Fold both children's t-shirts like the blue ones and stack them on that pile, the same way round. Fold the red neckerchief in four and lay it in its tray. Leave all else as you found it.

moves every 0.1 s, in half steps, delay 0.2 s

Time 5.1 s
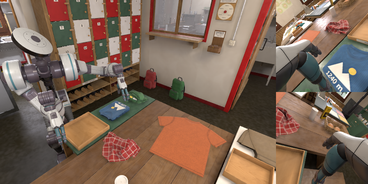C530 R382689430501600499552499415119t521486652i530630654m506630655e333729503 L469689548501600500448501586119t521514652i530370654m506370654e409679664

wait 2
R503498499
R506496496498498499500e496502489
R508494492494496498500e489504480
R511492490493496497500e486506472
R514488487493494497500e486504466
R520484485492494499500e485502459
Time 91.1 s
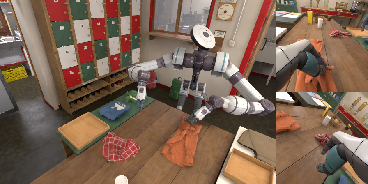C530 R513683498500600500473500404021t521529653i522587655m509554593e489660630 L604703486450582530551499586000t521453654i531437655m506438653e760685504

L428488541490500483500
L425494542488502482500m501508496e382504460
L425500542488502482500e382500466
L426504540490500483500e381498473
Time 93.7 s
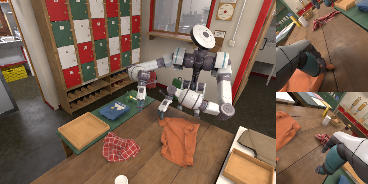C530 R513683498500600500473500404044t521516656i522604657m507557615e489660630 L557719511500600500551500586000t521453654i531437655m507438653e676687492

Rm500528502
Rm500513499
hold
R502500496t500507501i500497501m500496500
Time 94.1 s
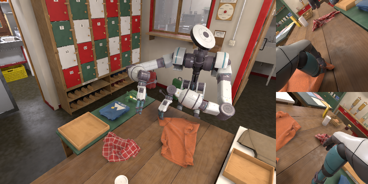C530 R513683498500600500473500404119t521486652i529630653m505624655e489660630 L557719511500600500551500586000t521453654i531437655m507438653e676687492

R507500488t500511501i500493501m500491500
R517500475499502497500t500513501i500490501m500488500
R528502455t500512500i500490500m500489500
R537502440499504497500t500511500i500490500m500489500
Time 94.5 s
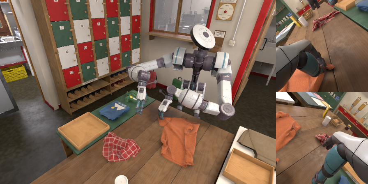C530 R514683497500600500473499404113t522492653i529627654m505625655e489660629 L557719511500600500551500586000t521453654i531437655m507438653e676687492

R543504429499506497500t500511500i500490500m500489500
R547504427497506497500t500511500i500490500m500489500
R546506428497504497500t500511500i500489500m500489500
R545504430497504497500t500511500i500489500m500489500
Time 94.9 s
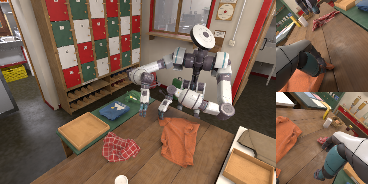C530 R521683485502600499470500405085t522507653i529613655m505611654e492666615 L557720511500600500551500586000t521453654i531437655m507438653e676687492

R544506434499506497500t500510500i500489500m500489500
R540508437499506497500t500509500i500489500m500489500e527510433
R539508439497504497500t500508500i500489500m500495500e525508441
R538510442497504497500t500501500i501495500m500495500
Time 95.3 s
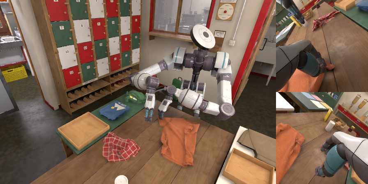C530 R531685470505600498467500406058t522520653i529599655m506597655e498671598 L557719511500600500551500586000t521453654i531437655m507438653e676687492

R536510446497506497500t500502500i501495500m500497500
R533512449497506497500t500499500i500498500m500499500
R531512453497506497500t500510498i500492498m500497499
R528512455497506497500t500501500i500499500m500499500
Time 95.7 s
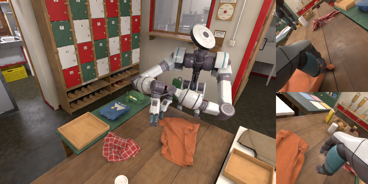C530 R539686458508600497463500407044t522525653i530590655m506590655e504673585 L557720511500600500551500586000t521453654i531437655m507438653e676687492

R527512457497506497500t500503500i500498500m500498500
R526514461497504497500t500497501i500503501m500500501
R522516464497504497500
R521516467497506497500
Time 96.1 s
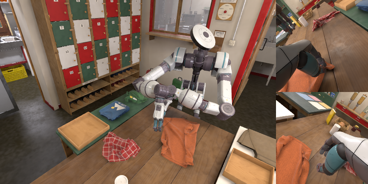C530 R545689448511599495459500409038t522529653i530586654m506588654e510675576 L557719511500600500551500586000t521453654i531437655m507438653e676687492

R519516471497506497500
R517518475497506497500e513506486
R513518480497506497500
R512518481497504497500
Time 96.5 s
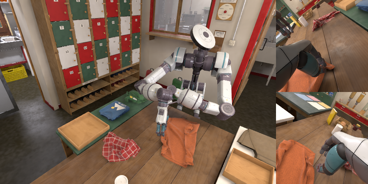C530 R550692441514599493456500410040t522528653i530588655m506588655e515678571 L557719511500600500551500586000t521453654i531437655m507438653e676687492

R509520484497504497500
R507520488497506497500
R506520492497506497500
R504522495499504497500
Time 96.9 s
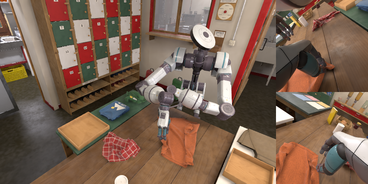C530 R553696437516598491453500412040t522528653i530588655m506588655e517679569 L557719511500600500551500586000t521453654i531437655m507438653e676688492

R501528498499502497500
R500532500499502497500
R499534502
R500530500
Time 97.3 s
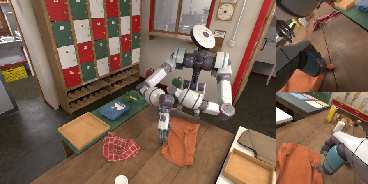C530 R554701435518598490450500413040t522528653i530588655m506588655e519682569 L557719511500600500551500586000t521453654i531437655m507438653e676688492

R500522500
R500512500
hold
hold
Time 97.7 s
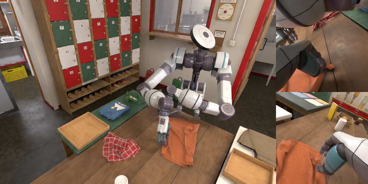C530 R554707435519598490450500414040t522528653i530588655m506588655e520685570 L557720511500600500551500586000t521453654i531437655m507438653e676688492

hold
R503502497501500503500
R507506494
R513512490504500506500
R516518487506500511500
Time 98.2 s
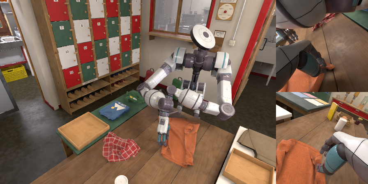C530 R554708435518598490450500414040t522528653i530588655m506588655e520686570 L557719511500600500551500586000t521453654i531437655m507438653e676688492

R519526486507500514500
R515534491507500514500e514494478
R509538495e500486489
R503534499e490482498
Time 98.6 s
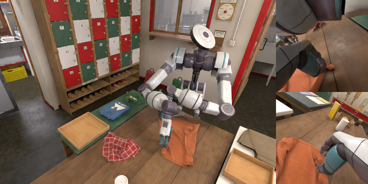C530 R557712433512599493450500414040t522528653i530588655m506588655e523685566 L557719511500600500551500586000t521453654i531437655m507438653e676688492

R499524502e486480503
R499516502500500500500e488484502
R500508500e494490499
hold
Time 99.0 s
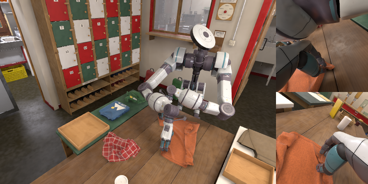C530 R557718432508600495450500414040t522528653i530588655m506588655e522682565 L557719511500600500551500586000t521453654i531437655m507438653e676687492

hold
hold
Rt500503500i500497500m500496499
Rt500505500i500495500m500494499
Ri500495500
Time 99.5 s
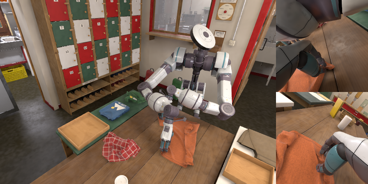C530 R557720433508600495450500414040t522528653i530588655m506588655e521681565 L557720511500600500551500586000t521453654i531437655m507438653e676687492

Rt500504500i500495500m500495500
Rt500504500i500495500m500496500
Ri500495500m500496500
Rt499504500i500495500m500495500
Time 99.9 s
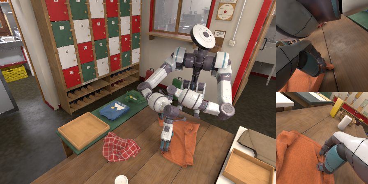C530 R557720433508600495450500414029t522533653i530582655m506582654e521681565 L557719511500600500551500586000t521453654i531437655m507438653e676687492

Rt499504500i500495500
Rt500504500i500495500m500496500
Rt500505500i500494500m500495500
Rt500505500i500494500
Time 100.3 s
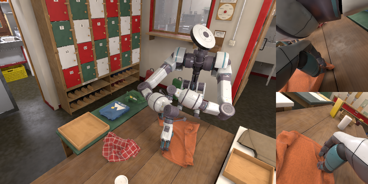C530 R557720433508600495450500414019t521537653i530576655m506576654e521681565 L557719511500600500551500586000t521453654i531437655m507438653e676687492

Rt500505500i500494500m500495500
Rt500505500i500494500m500495500
Rt500505500i500494500m500495500
Rt500505500i500493499m500495500
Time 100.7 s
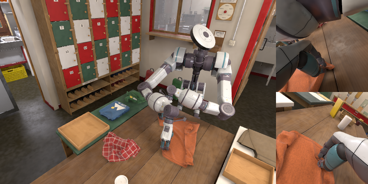C530 R557720433508600495450500414008t521542653i530569655m506571654e521681565 L557719511500600500551500586000t521453654i531437655m507438653e676687492

Rt500506500i500494499m500495500
Rt500507500m500495500
Rt500504499i500497499m500497500
Rt500510497i499492497m500497499
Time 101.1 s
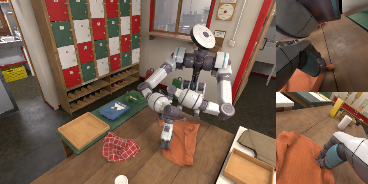C530 R557720433508600495450500414000t521545654i530565656m506566655e521681565 L557719511500600500551500586000t521453654i531437655m507438653e676687492

Rt501516495i499488496m501495498
Rt502520494i499486495m501494497
hold
hold
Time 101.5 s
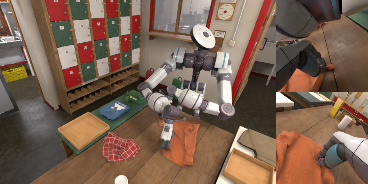C530 R557720433508600495450500414000t521546654i530565656m506563655e521681565 L557719511500600500551500586000t521453654i531437655m507438653e676687492

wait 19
R498498499 L500500500502500501500
R496496498497500497500 L500500500503500503500
R493492497495500491500 L503498499503500508500
R491490496494500489500 L505496498504500511500
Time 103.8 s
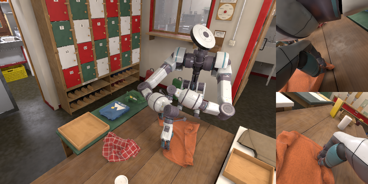C530 R557720433508600495450500414000t521546655i531563655m506562654e521681565 L557719511500600500551500586000t521453654i531437655m507438653e676687492

R489488495492500488500 L509492495508500512500
R488488493491500485500 L511490494509500515500
R488488493491500485500 L514488493511500516500e543508497
R488488493491500485500 L517482492510500517500
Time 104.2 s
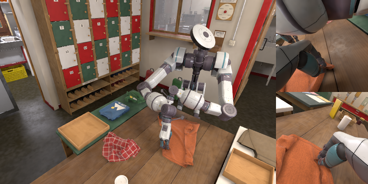C530 R556718431515599491450500413000t521546655i531563655m506562654e520682567 L558719511493600504551500586000t521453654i531437655m507438653e681690492

R489488491492500488500 L523472488510500517500
R489488491495502491500 L530466487511500520500
R489488491496502494500 L537460481513500521500
R491490490498500495500 L543458477513500521500e577500498
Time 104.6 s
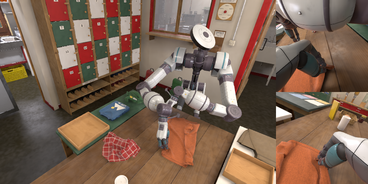C530 R554715430524596486450500414000t520546655i531563655m506562654e518683570 L560715510483598510551500586000t521453654i531437655m507438653e691691491

R493492491 L545460476513498521500e581498500
R498494490501500503500 L545468476514500519500
R502496490503500508500 L548476475512500518500
R507496488506500511500 L550480474512500518500
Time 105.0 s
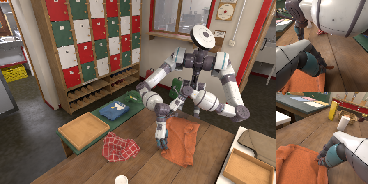C530 R552713427528595484449500414000t520546655i531563655m506562654e518682570 L569705506467593519550500586000t521453654i531437655m507438653e707692491

R507498488509500515500 L554486475512500518500
R507496488509500515500 L554488471510500517500e593496521
R509496489510500517500 L554496471510500517500e595492523
R510500487511500520500 L554504471510500517500
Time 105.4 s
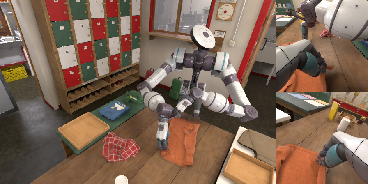C530 R553712426522597487449500414000t520546655i531562655m506562654e521680565 L577701501457587526551499586000t521453654i531437655m507438653e725693494

R513504486513500521500 L556516472511500516500
R514508487513500521500 L555524469511500516500
R513508486514500523500e526474459 L552532470509500515500t505462483
R514510488513500521500e529476458 L546536474509500515500
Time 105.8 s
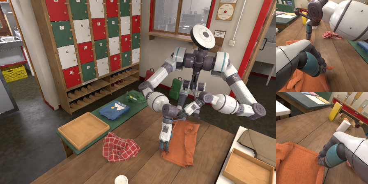C530 R554712423510599494450500414000t520547654i531562655m506562654e525676557 L588700496447579531551500586000t521453654i531437655m507438653e744692500

R511510490512500518500e528482466 L538536477508500512500
R508512492509500515500e525490472 L531534483506498511500
R508512492507500514500e520492478 L523534486505498509500
R505512493506500511500 L521534487504500506500
